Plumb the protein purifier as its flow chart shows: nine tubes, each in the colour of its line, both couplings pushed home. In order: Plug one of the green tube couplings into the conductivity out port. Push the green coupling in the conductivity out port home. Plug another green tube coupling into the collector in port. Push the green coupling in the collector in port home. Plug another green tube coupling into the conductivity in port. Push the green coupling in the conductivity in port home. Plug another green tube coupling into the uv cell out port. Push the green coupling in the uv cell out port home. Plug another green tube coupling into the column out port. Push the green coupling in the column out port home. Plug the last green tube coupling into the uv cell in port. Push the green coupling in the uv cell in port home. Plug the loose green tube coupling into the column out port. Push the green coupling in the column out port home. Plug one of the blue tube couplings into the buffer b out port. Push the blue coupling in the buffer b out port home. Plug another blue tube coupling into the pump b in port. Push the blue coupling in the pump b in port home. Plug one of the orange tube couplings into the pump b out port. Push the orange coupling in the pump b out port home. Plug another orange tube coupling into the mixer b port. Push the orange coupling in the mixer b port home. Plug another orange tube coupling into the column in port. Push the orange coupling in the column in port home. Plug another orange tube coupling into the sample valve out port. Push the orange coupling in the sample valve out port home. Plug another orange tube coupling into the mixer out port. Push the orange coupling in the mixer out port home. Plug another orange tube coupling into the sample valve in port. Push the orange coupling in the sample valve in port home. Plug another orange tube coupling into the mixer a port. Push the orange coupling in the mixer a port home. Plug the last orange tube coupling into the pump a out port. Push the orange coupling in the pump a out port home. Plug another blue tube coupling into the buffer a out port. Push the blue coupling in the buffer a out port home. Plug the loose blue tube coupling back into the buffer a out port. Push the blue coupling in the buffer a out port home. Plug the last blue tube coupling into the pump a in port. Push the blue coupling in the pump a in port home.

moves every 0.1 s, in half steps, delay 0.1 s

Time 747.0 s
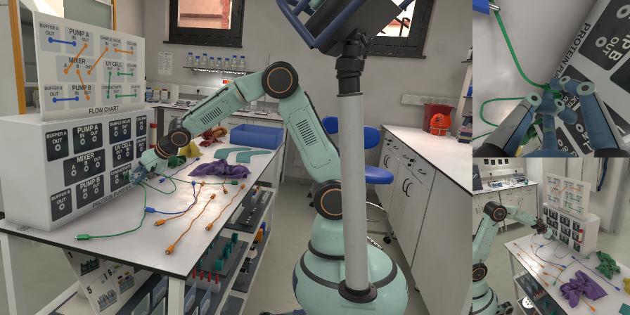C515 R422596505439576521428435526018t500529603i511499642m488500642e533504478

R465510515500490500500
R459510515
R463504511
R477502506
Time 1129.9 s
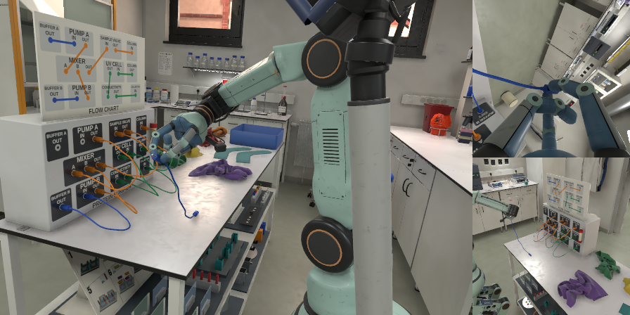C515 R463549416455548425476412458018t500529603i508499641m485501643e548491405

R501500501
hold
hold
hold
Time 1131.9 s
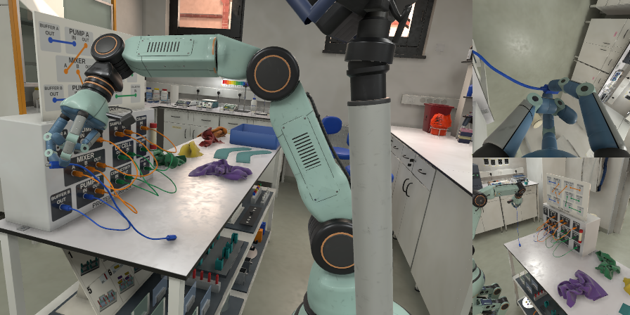C515 R420547393477581446442444440018t500529603i508499641m485501643e519501412

R467504555516548490500
R470504555514546492500
R471504559516548493500
R476506558514548494500
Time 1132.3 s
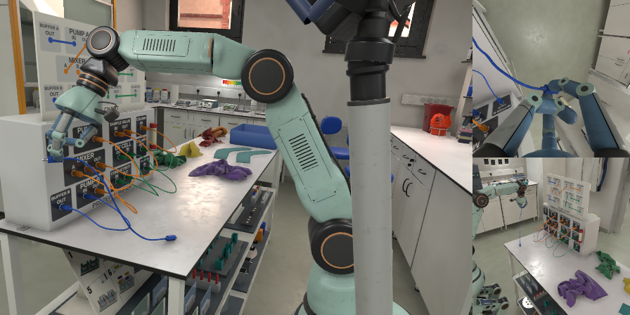C515 R412548405469588465421455459018t500529603i508499641m485501643e517503412

R478508561511548497500
R480508565511548497500
R483508568510546499500
R483508571510548501500
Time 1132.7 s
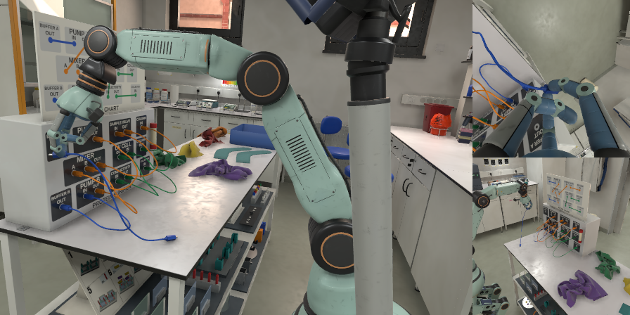C515 R407550419463592485409461486018t500529603i508499641m485501643e515504413

R484510578511548503500
R483512579511546503500
R476514580508540503500
R467516575506532506500
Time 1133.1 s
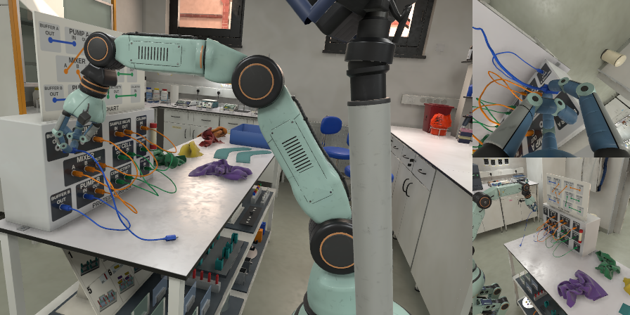C515 R404552436460592505410460516018t500529603i508499641m485501643e512506414

R463516559506520506500
R466512534504508504500
R479508513503504503500
R493502504
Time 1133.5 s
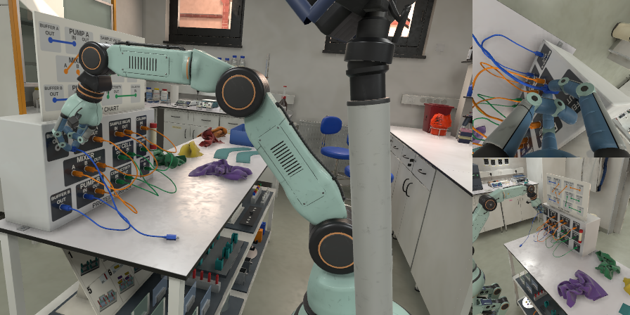C515 R395555449459590514415456529018t500529602i508499641m485501643e504512418

R500500500501500501500
hold
hold
hold
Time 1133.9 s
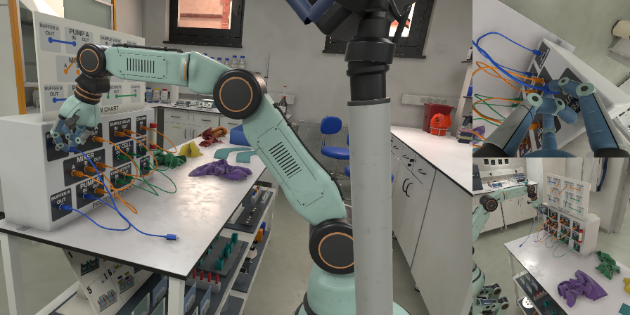C515 R395555449458590515415455529018t500529603i508499641m485501643e504512418

R499498501497498497500
R496498501497496494500
R483500506
R469500508
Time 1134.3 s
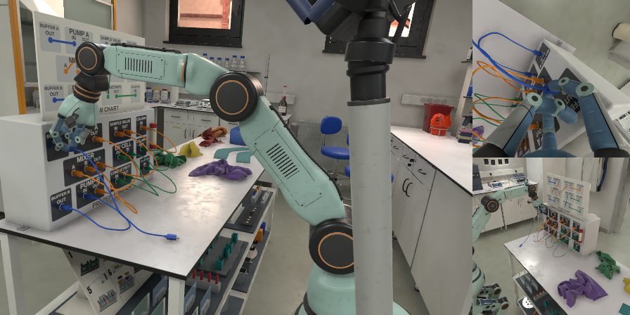C515 R394555449460591513414458528018t500529602i508499641m485501643e501515419

R467498510499500499500
R476498507
R483498506
R484500504
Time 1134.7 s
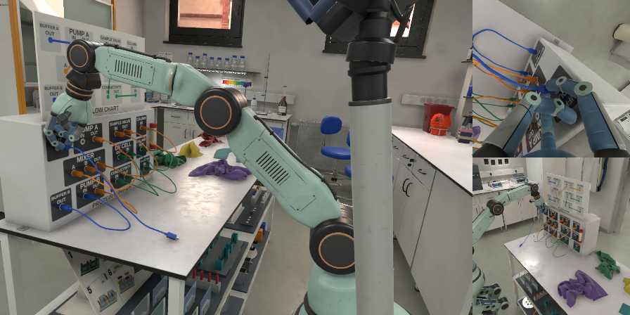C515 R390554450461591513413459528019t500527604i508494639m484497641e494523421

Rt500501492
R489502503t500501492
R497502500t500501492
R506502497t500500492
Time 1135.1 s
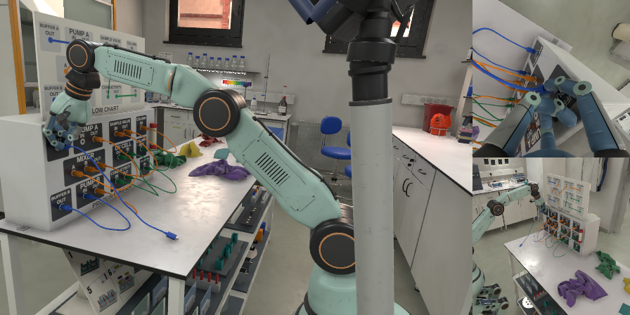C515 R389554451460591513414458528019t500526597i507492638m484496641e494523421

R507502499t500500497
hold
hold
R499500499
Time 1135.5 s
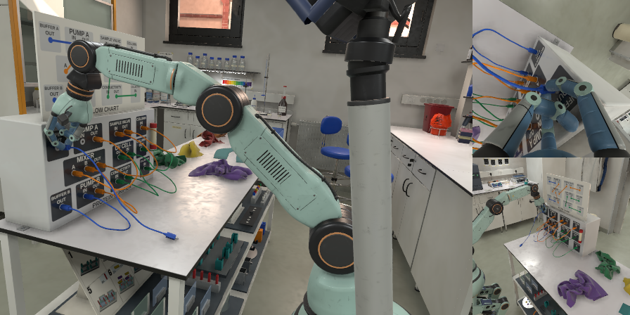C515 R390555451461591513413459528018t500527593i507495639m484498642e496521421

hold
hold
hold
hold
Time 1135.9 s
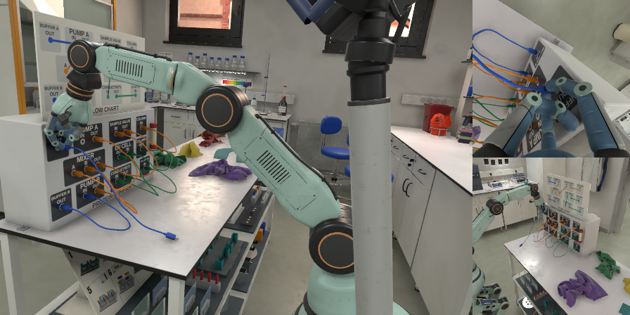C515 R390555450461591513413459528018t500527593i507495639m484498642e495521421

hold
hold
R499500499500500503500
R496502499504504513500
R493504499507508521500
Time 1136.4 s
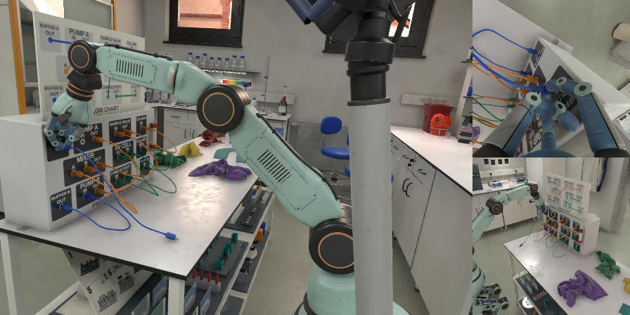C515 R390555450459590513414457528018t500527593i507495639m484498642e496520420

R490504501506506517500
R486502503
R486502503
hold
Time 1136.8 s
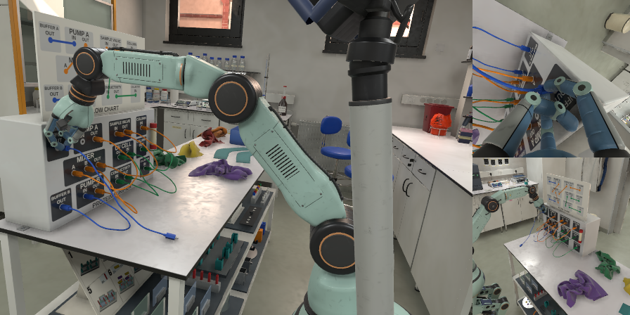C515 R389555451452586517419449530019t500527594i506492637m484497642e502514418

R503500497
R511500494
R510500496
R506500497
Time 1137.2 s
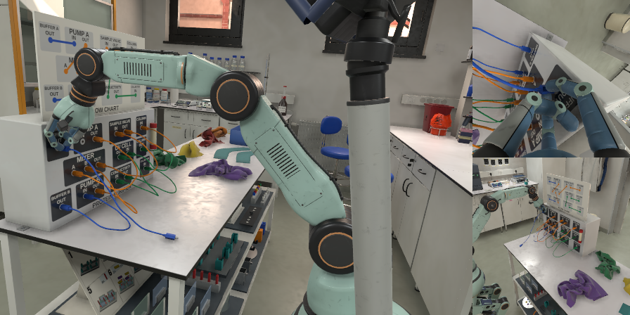C515 R390555450452586517420449530018t500527593i507496639m484500643e503513418

hold
hold
hold
Rt500502509i503503502m500502499
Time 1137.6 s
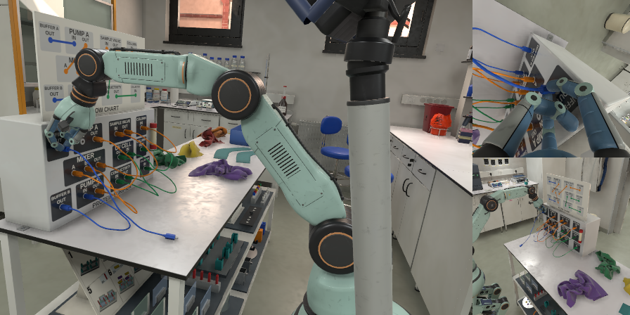C515 R390555450452586517420449530018t500527593i507497640m484501643e504512418

Ri514508503m491505499
Ri512507501m489506498
Ri514509503m490506501
Ri505507504m501504503
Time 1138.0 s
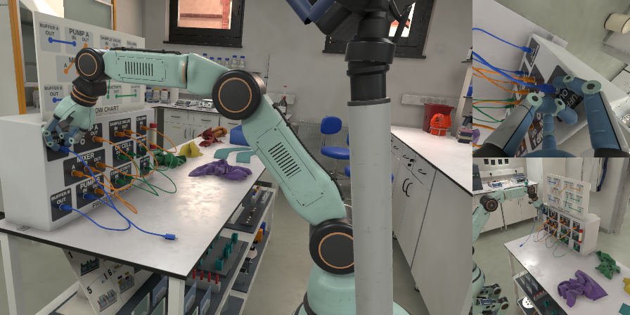C515 R390555450451586517420448530033t500529602i519504642m475507642e504512418

Rt500500499i499505504m507502504
Ri495502503m508501503
Rt500499500i492503502
Rt500500501i490503502
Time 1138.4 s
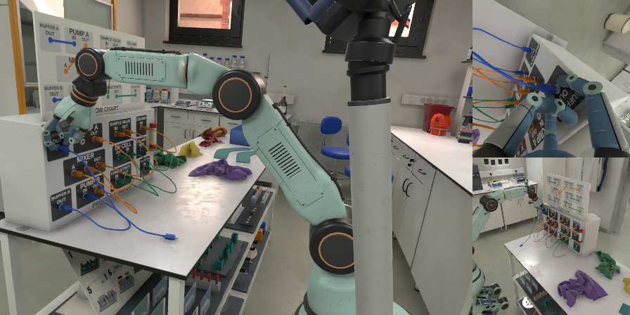C515 R390555450451586517420448530031t500529601i519508646m481509646e504512418

Rt500500501i491504501
Ri495504500
Ri502503499
R501496501t500487522i505499499m503499500
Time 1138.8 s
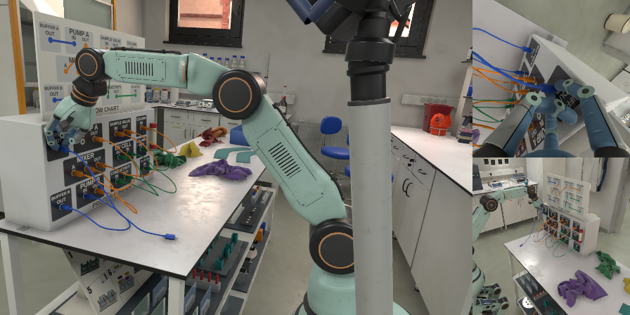C515 R390555450451586517420448530025t500529602i510510647m482509646e504512418

R507474499t500452542i513503499m497503500
R513454496499500501500t500452537i513503500
R513456496499502504500t500465519i507503500
R510470499497506508500t500486506i501501501
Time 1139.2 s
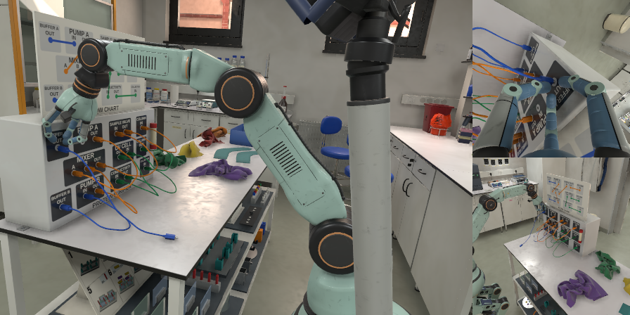C515 R392549449451585517420448530025t500485643i522511646m480511646e505511418

R508480500494516520500t500495502
R511486500490524530500
R514490500486528534500t500499500
R514496503484530535500
